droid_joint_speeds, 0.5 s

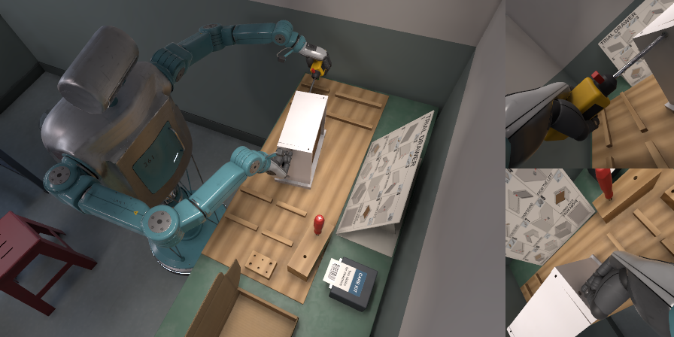R joints 91 2 -88 77 -103 51 -24, 524 192 221, 4 95 -31, 36 -30 -88, 0, tips 21 44 80, 17 47 124, 6 44 74. L joints -16 67 34 92 70 -44 2, 475 611 185, 31 2 -95, -93 -20 -31, 0, tips 19 -42 120, 24 -50 114, 6 -39 101. Torso joints 306. Base. Camera 795 -371 1172, -32 42 -85, 88 46 -11

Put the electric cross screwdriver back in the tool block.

[-0.01, -0.04, 0.00, -0.05, 0.00, -0.01, -0.01, 1.00, 0.000, 0.000, 0.000, -0.002, 0.000, 0.001, 0.000, 0.000, 0.000, 0.00, 0.01, -0.03, 0.01, -0.03, 0.02, 0.05, 1.00, 0.000, 0.000, 0.000, 0.000, 0.000, 0.000, 0.000, 0.000, 0.000, 0.000, 0.000, 0.000, 0.000]
